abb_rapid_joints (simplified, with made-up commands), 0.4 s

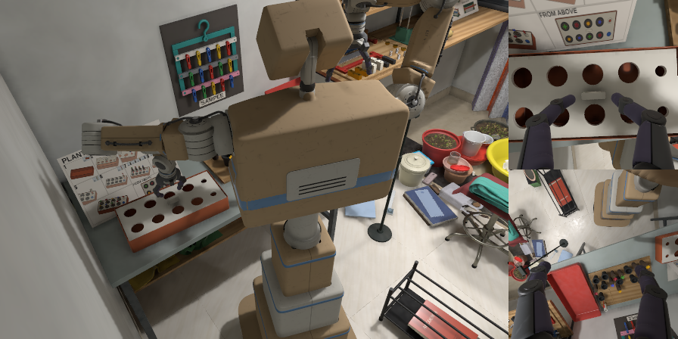R joints 153 33 -113 115 -83 52 75, 292 -251 527, 0 0 -100, 0 100 0, 126, tips 0 -74 146, 0 74 147. L joints 83 68 -124 117 -41 -37 -126, 331 421 135, 33 10 -94, 29 -96 0, 55, tips 0 36 146, 0 -35 147. Torso joints 659. Base. Camera -751 296 1127, 74 -14 -66, -24 -97 -5
T_ROB_R: MoveAbsJ [153.2,33.0,-112.8,115.2,-83.2,52.5,74.5], v10, fine, tool0;
T_ROB_R: g_MoveTo 126.1;
T_ROB_R: Set_thumb [0.0,-74.4,146.1];
T_ROB_R: Set_index [0.0,73.6,146.7];
T_ROB_L: MoveAbsJ [83.4,68.5,-124.4,117.2,-40.7,-36.9,-126.4], v10, fine, tool0;
T_ROB_L: g_MoveTo 54.9;
T_ROB_L: Set_thumb [0.0,36.0,145.8];
T_ROB_L: Set_index [0.0,-35.5,146.6];
Set_torso [659.0];
Set_base [0.0,0.0,0.0];

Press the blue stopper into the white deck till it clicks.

T_ROB_R: MoveAbsJ [153.0,33.1,-113.2,114.7,-83.3,52.2,73.7], v30, fine, tool0;
T_ROB_L: MoveAbsJ [83.5,67.9,-124.3,117.1,-41.2,-36.8,-125.8], v60, fine, tool0;
T_ROB_L: g_MoveTo 55.4;
T_ROB_L: Set_thumb [0.0,35.9,145.8];
T_ROB_L: Set_index [0.0,-36.1,146.7];
Set_base [8.3,-6.1,-1.6];
